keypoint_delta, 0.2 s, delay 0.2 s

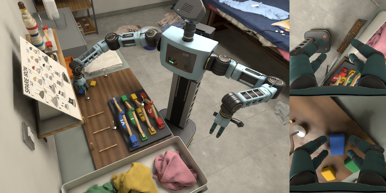R -453 1048 985, -5 100 -3, -91 -3 41, 45, tips 18 -30 132, 19 31 131, -19 31 131, -19 -31 131. L 395 861 543, 0 100 0, -59 0 -81, 54, tips 18 35 131, 19 -35 131, -19 -34 131, -19 35 131. Base. Camera 1091, 1 75 66, 100 -2 0

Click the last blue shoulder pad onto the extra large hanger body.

R500507500471500512527502487t500514497i500482497m500482497r500518497 L500500500497500496502500504i500499500m500500500r500500499 B500500500
